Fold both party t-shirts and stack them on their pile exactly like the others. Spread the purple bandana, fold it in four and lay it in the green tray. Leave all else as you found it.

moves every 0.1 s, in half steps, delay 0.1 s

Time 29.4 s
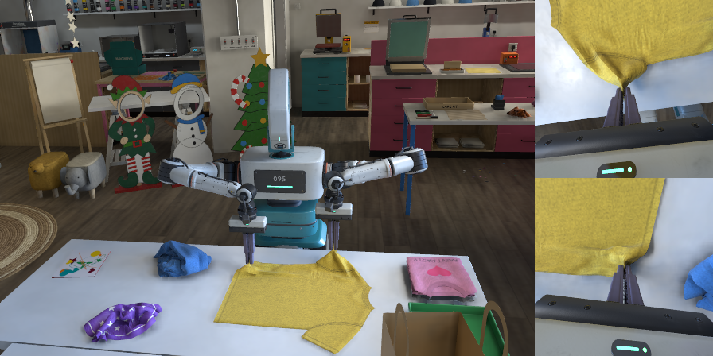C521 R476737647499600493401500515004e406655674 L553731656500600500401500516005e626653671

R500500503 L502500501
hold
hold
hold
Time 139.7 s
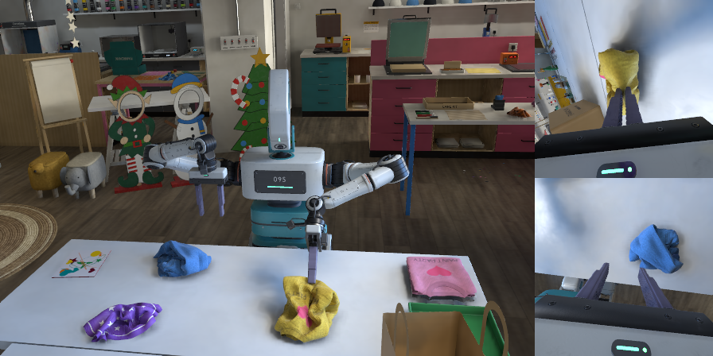C521 R443693659501600500401501516064e386650702 L528724588489566426511575565007e604652652

L507532533493500502500
L507532533494500501500
L504532534494500501500
L503532532494500501500e493520489
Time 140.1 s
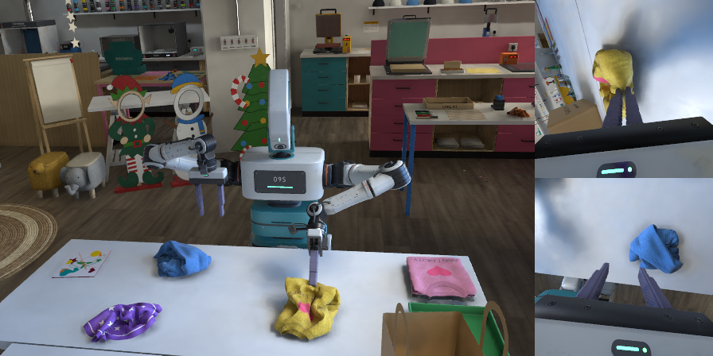C521 R443693659501600500401501516064e386650702 L529731595488562422510579561007e606657651

L505530529494500501500e490518490
L503526525494500501500
L504522521
L502516514497500500500e504526495
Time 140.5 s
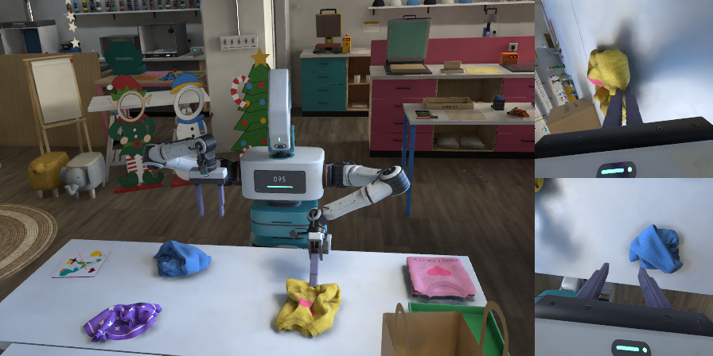C521 R443693659500600500401500516064e386649702 L530738602488558420509581558007e604662649

L499506507
L502502501
hold
hold
hold
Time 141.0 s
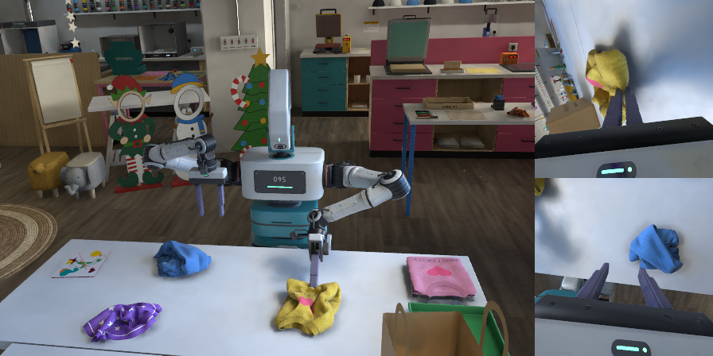C521 R443693659501600500401501516064e386650702 L531739603487558419509582557007e605665648

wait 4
R507500495497496500500
R515500487494490501500
R523500480492482501500
R530502475489478501497
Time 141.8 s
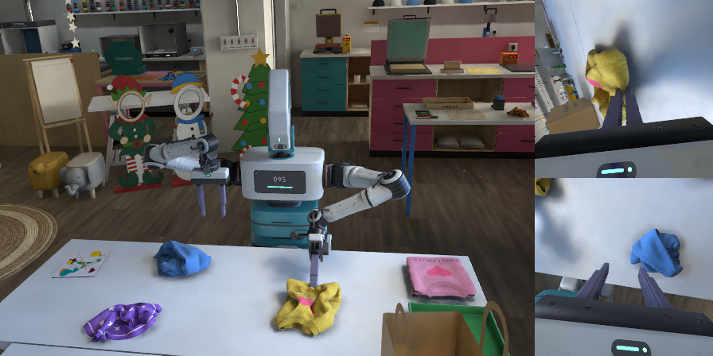C521 R445693657500600497401500510064e387649701 L531739603488558419509582557007e605665648

R535504472487474500500
R539504470487472500500
R542504469484470500500
R542506469484470500497
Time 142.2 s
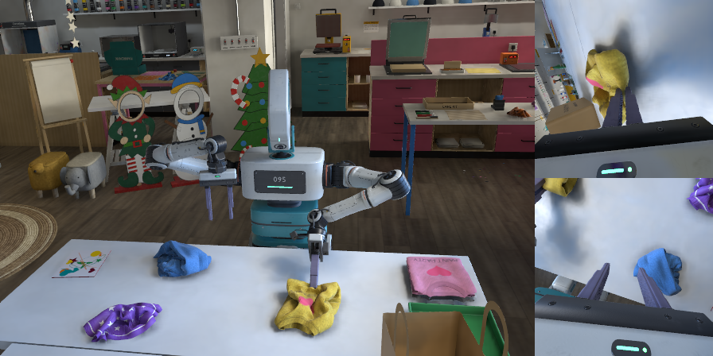C521 R453694650501599488401500490061e390648696 L531739603488558419509582557007e605665648

R541506471484470500500
R541506471484470500500
R541508471484470500500e512498484
R541508474484470500497
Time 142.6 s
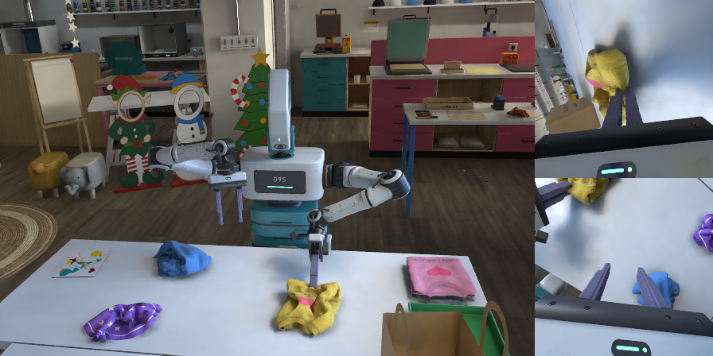C521 R462696644504597477406496467058e393648691 L531739603488558419509582557007e605665648

R543508475484472500500
R543510475484472500500
R543510475486470502500
R541510476485470503500
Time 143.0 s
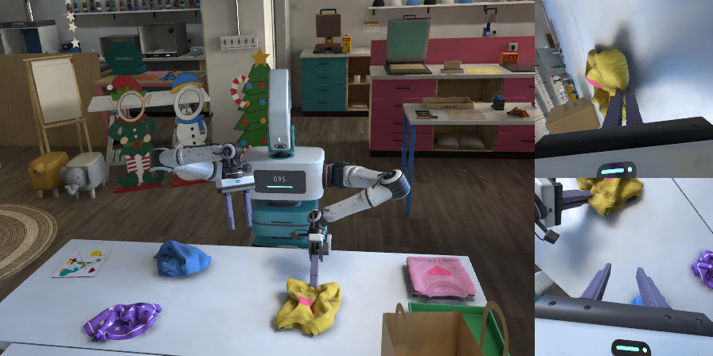C521 R471698638509594467415490448055e396649687 L531739603488558419509582557007e605665648

R541510476482472506500
R542512479481474508500
R542516479481476508500e521496483
R542518479480476510500
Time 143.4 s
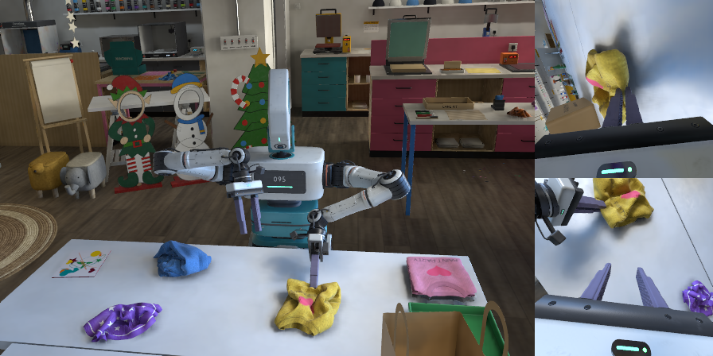C521 R481700633512590457429478433055e400650682 L531739603488558419509582557007e605665648

R540520481480476510500
R540522481480474510500
R540526481480474510500
R542526479481476508500
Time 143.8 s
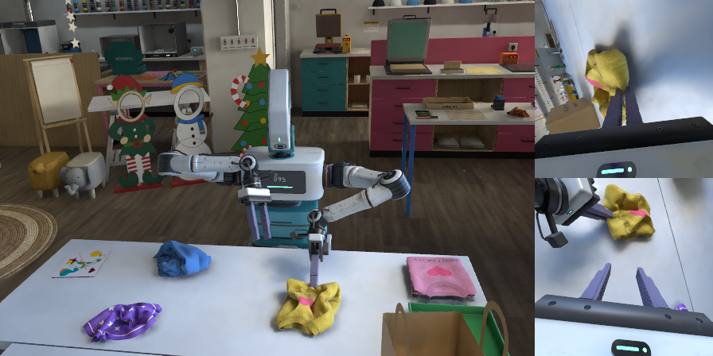C521 R490705628514583447446462425055e405650678 L531739603488558419509582557007e605665648

R543528480481476508500
R542532482480474510500
R540534481480474510500
R540534478480474510500e523514480
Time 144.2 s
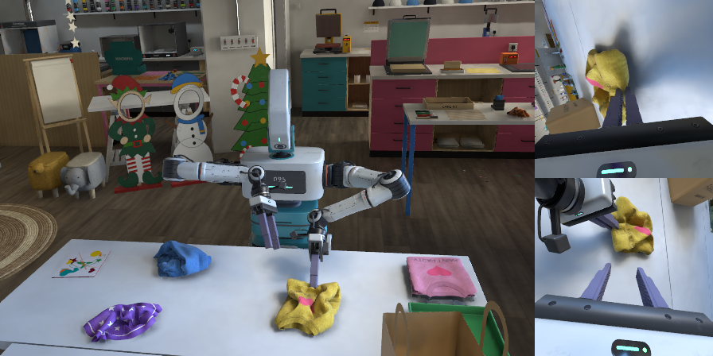C521 R499712624520576438464447423055e411653672 L531739603488558419509582557007e605665648

R543538475481476511500
R541542471483478509500
R532546459484482508500
R520544452487488507500
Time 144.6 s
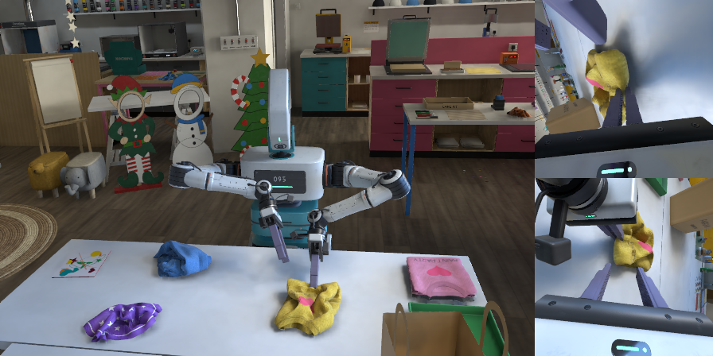C521 R508721617526569432482434427055e417657667 L531739603488558419509582557007e605665648

R512538459491492505500
R508526471495496503500
R504514485
hold
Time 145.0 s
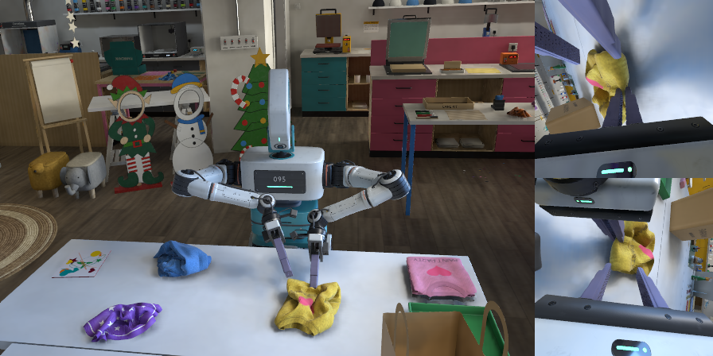C521 R511728609526566429489429430055e421663664 L531739603488558419509582557007e605665648

hold
hold
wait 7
R502504494
R504510488500498500503
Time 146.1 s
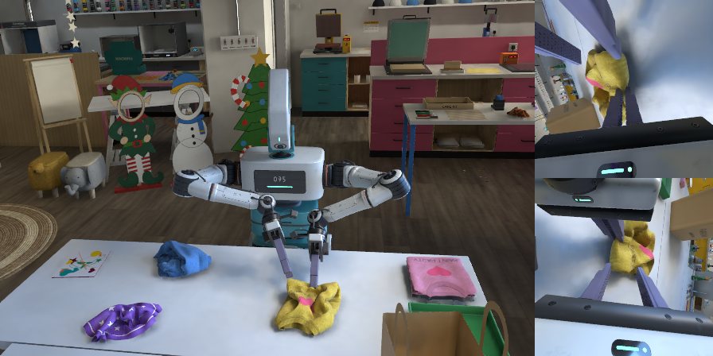C521 R511728609526566429488429430055e421664663 L531739603487558419509582557007e605665648

R506518482
R509524479500500500504
R511526476
R508526476500500500505e516512492
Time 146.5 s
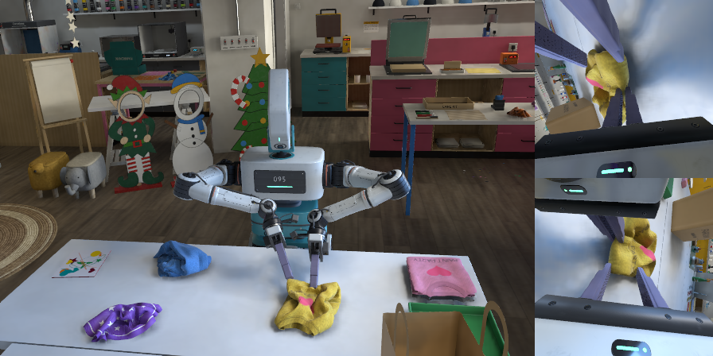C521 R512732605527566430489430430055e422667662 L531739603488558419509582557007e605665648

R505520481
R504512488
R502506494
hold
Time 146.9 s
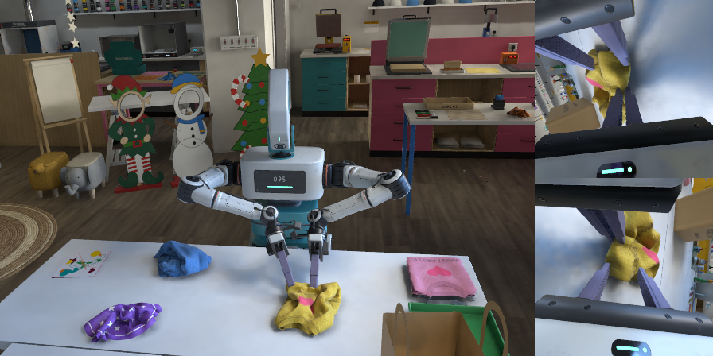C521 R514736601527566430489430430060e425669661 L531739603488558419509582557007e605665648

hold
R500500500500500500485
hold
hold
hold
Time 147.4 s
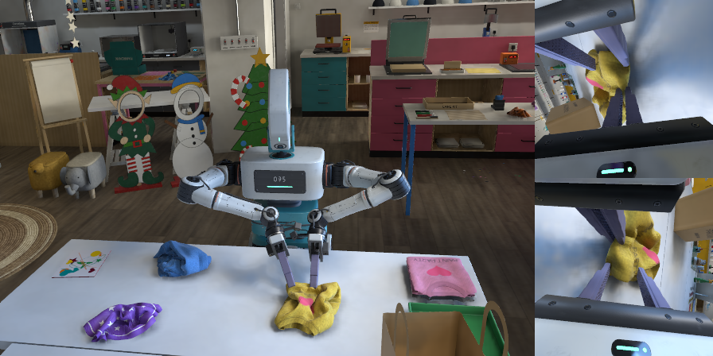C521 R514737601527566430489430430048e425669661 L531739603487558419509582557007e605665648

hold
hold
R500500500500500500490
R500500500500500500490
R500500500500500500494
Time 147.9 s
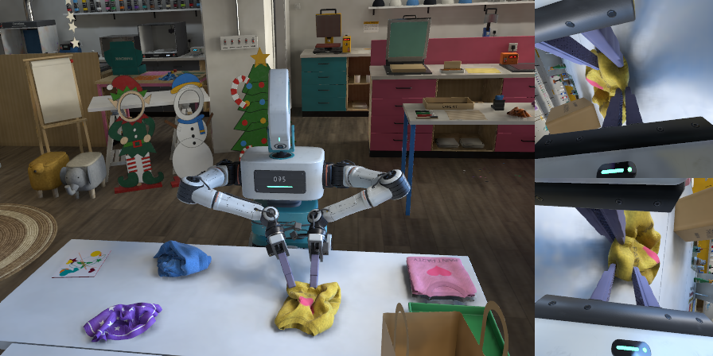C521 R514737601527566430489430430035e425669661 L531739603487558419509582557007e605665648

hold
hold
hold
R500500500500500500490
R500500500500500500490
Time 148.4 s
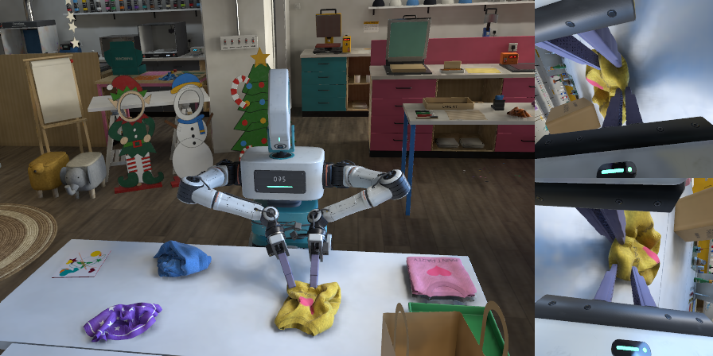C521 R514737601527566430489430430029e425669661 L531739603487558419509582557007e605665648

R500500500500500500496
hold
hold
hold
hold
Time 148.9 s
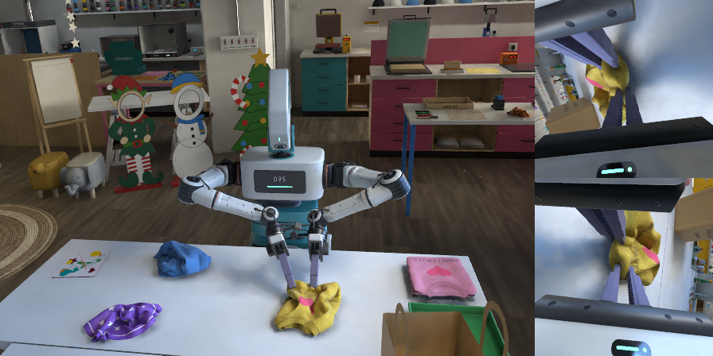C521 R514737601527566430489430430016e425669661 L531739603487558419509582557007e605665648

hold
R500500500500500500492
R500500500500500500492
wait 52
L500496500500500500515
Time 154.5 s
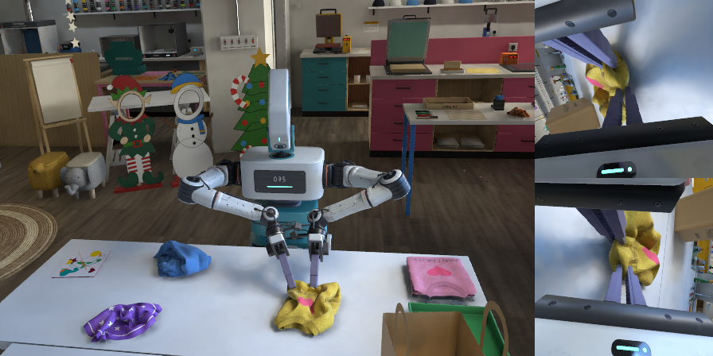C521 R514737601527566430489430430009e425669661 L531739603487558419509582557007e605665648

L500494500
L500494500
hold
hold
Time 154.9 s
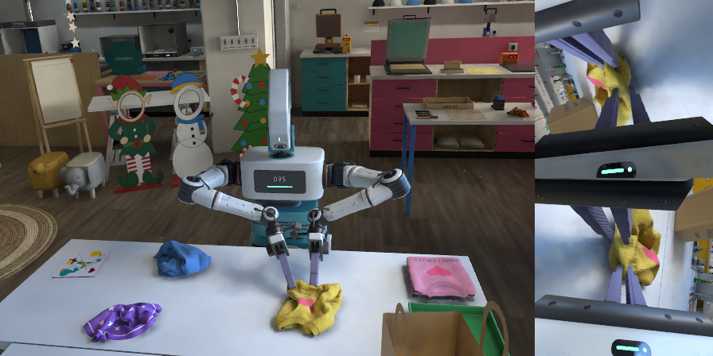C521 R514737601527566430489430430009e425669661 L531738603487558419509582557022e605665648

L500500503
R500500500 L503498510503500500500
L506492518506500499511
L512480524510504500500
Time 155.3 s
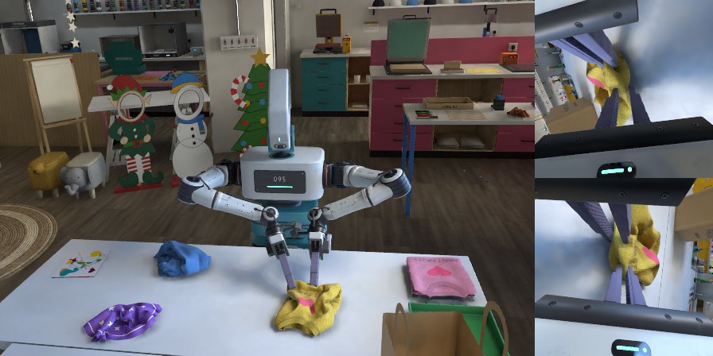C521 R514737601527566430489430430009e425669661 L531738604488559420509581558022e606664648

L517470526515508504519
L526462525519512508500
L533460523520514510518
L539460518517516514500e596520601
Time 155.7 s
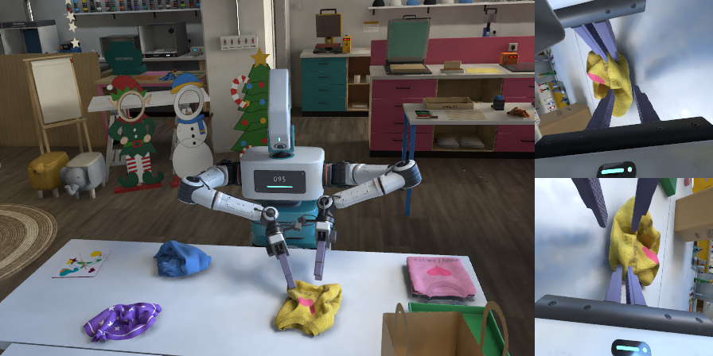C521 R514736601527566430489430430009e425669661 L536731610480567429511574567048e617660658

L546464513516516512506e589542603
L551466507513514513500
L550468504509512512504
L548474500507510511500
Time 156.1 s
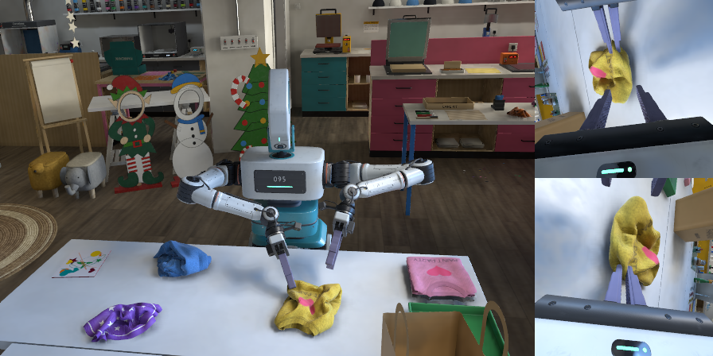C521 R514736601527566430489430430009e425669661 L546722612466572439512567573058e637667680

L544480499507508508500
L535486497506506505500
L525492497505506504500
L512498497
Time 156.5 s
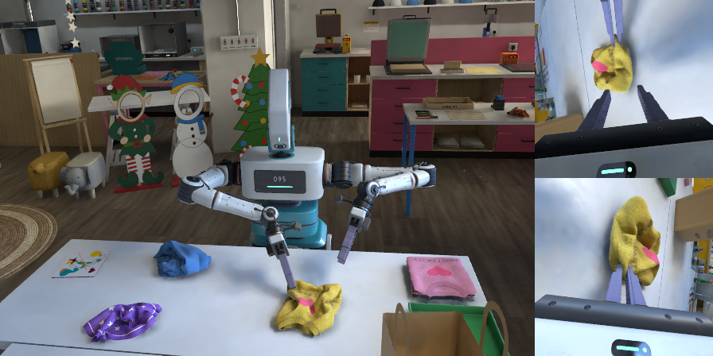C521 R514736601527566430489430430009e425669661 L555718612458572445512564576058e643675693

L504500498500500500503
hold
hold
hold
hold
